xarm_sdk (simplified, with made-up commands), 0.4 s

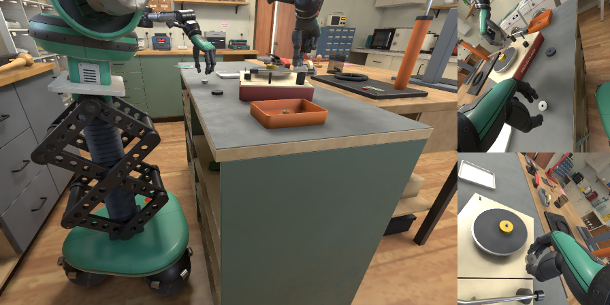R 607 -258 974, -1 1 -100, 74 67 0, 17, tips 15 30 124, 25 63 126, 6 61 125, -10 42 56, -22 42 51. L 391 67 913, 0 1 -100, -47 88 1, 34, tips 15 -22 124, 24 -72 125, 6 -72 125, -10 -40 66, -22 -39 60. Base. Camera 72 -900 1057, 37 80 -47, 91 -41 1
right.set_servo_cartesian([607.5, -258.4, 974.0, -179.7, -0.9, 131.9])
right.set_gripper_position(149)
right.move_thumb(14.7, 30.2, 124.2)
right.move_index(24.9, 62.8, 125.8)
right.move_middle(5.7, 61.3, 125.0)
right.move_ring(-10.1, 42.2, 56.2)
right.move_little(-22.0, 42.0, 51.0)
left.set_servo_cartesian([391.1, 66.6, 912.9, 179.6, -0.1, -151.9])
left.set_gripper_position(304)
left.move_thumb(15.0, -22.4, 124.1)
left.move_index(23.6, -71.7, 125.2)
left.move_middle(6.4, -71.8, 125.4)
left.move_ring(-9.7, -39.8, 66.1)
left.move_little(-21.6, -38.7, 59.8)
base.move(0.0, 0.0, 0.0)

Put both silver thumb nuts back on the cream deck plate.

right.set_servo_cartesian([624.8, -278.4, 974.5, -179.9, -0.2, 138.3])
right.set_gripper_position(16)
right.move_thumb(18.7, 55.2, 115.2)
right.move_index(21.9, 47.8, 120.8)
right.move_middle(6.1, 50.6, 120.9)
right.move_ring(-10.1, 43.2, 55.2)
right.move_little(-21.7, 42.0, 50.9)
left.set_servo_cartesian([390.0, 57.5, 910.3, 179.7, -0.1, -151.9])
left.set_gripper_position(306)
left.move_thumb(15.1, -22.1, 124.1)
left.move_index(23.7, -72.3, 125.3)
left.move_middle(6.7, -72.0, 125.8)
left.move_ring(-9.8, -39.8, 66.2)
left.move_little(-21.5, -38.7, 59.8)
